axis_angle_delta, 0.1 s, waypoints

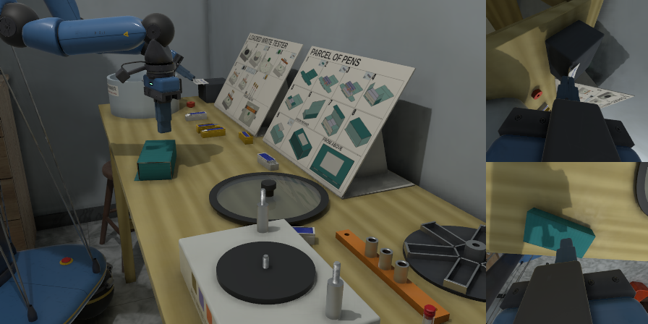R 623 -162 108, 0 -1 -100, 72 -69 0, 0. L 470 584 90, 84 -10 -53, 54 23 81, 0. Base. Camera 991 -1143 413, -17 92 -36, 98 18 -1

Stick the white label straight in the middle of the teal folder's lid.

right position: 0.1 0.1 -0.1
left position: 0.1 0.1 0.1; rotation: 0.89 0.45 0.00 3.3
base: 0.0 0.0 0.0
